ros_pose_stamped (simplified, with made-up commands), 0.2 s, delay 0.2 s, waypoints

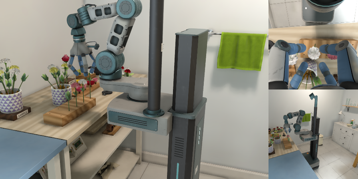R 393 6 1016, -5 -8 -100, 68 73 -9, 54, tips 0 -38 156, 35 0 155, 0 35 155, -34 0 155. Base. Camera -454 1178 1385, 41 -86 -31, -90 -43 1
pose: {position: {x: 0.3927, y: 0.0062, z: 1.0164}, orientation: {x: -0.366, y: -0.929, z: 0.046, w: 0.011}}
gripper: {position: 0.0542}
thumb: {thumb_x: 0.0000, thumb_y: -0.0381, thumb_z: 0.1559}
index: {index_x: 0.0351, index_y: 0.0000, index_z: 0.1550}
middle: {middle_x: 0.0000, middle_y: 0.0351, middle_z: 0.1548}
ring: {ring_x: -0.0341, ring_y: 0.0000, ring_z: 0.1551}
base: {forward: 0.0000, left: 0.0000, turn_left: 0.000}

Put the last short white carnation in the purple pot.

pose: {position: {x: 0.4105, y: 0.0036, z: 0.9764}, orientation: {x: -0.364, y: -0.928, z: 0.058, w: 0.048}}
gripper: {position: 0.0654}
thumb: {thumb_x: 0.0000, thumb_y: -0.0426, thumb_z: 0.1572}
index: {index_x: 0.0421, index_y: 0.0000, index_z: 0.1571}
middle: {middle_x: 0.0000, middle_y: 0.0421, middle_z: 0.1569}
ring: {ring_x: -0.0430, ring_y: 0.0000, ring_z: 0.1572}
base: {forward: 0.0000, left: 0.0000, turn_left: 0.001}
